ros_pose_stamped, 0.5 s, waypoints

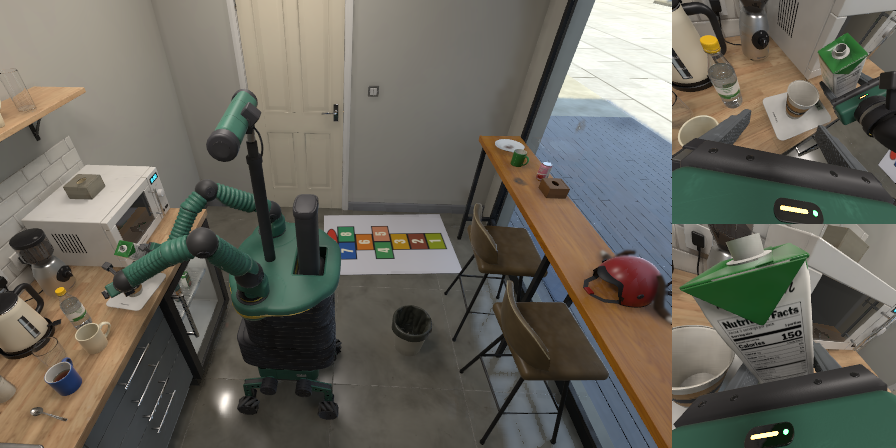R 623 13 1052, 82 -43 -38, -15 -80 57, 67. L 552 251 1110, 55 -47 -69, -65 -76 0, 110. Base. Camera -324 1136 2176, 4 -78 -63, -100 -6 0
right_pose: {position: {x: 0.6229, y: 0.0133, z: 1.0524}, orientation: {x: 0.826, y: 0.078, z: 0.468, w: 0.303}}
right_gripper: {position: 0.0674}
left_pose: {position: {x: 0.5520, y: 0.2508, z: 1.1097}, orientation: {x: 0.863, y: -0.319, z: 0.367, w: 0.135}}
left_gripper: {position: 0.1098}
base: {forward: 0.0000, left: 0.0000, turn_left: 0.000}

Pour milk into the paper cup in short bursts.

right_pose: {position: {x: 0.6211, y: 0.0065, z: 1.0537}, orientation: {x: 0.797, y: 0.133, z: 0.444, w: 0.387}}
right_gripper: {position: 0.0575}
left_pose: {position: {x: 0.5515, y: 0.2510, z: 1.1100}, orientation: {x: 0.863, y: -0.319, z: 0.367, w: 0.135}}
base: {forward: 0.0000, left: 0.0001, turn_left: 0.000}
